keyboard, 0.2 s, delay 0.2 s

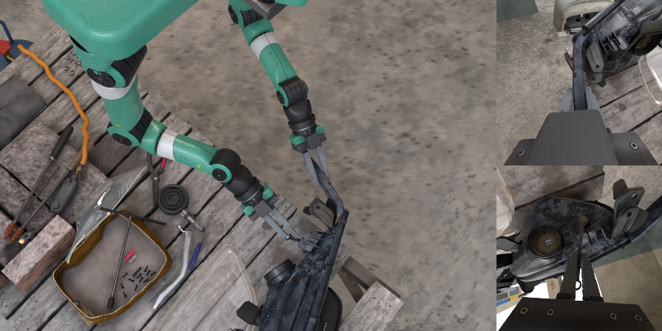R 116 1563 475, 65 56 -52, 75 -35 56, 8. L 202 1613 643, 33 65 -68, -89 -3 -46, 22. Base. Camera 2559, 1 92 39, 100 -1 0

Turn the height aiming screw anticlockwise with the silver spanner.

R> a4 r8 s2 x8 L> x9
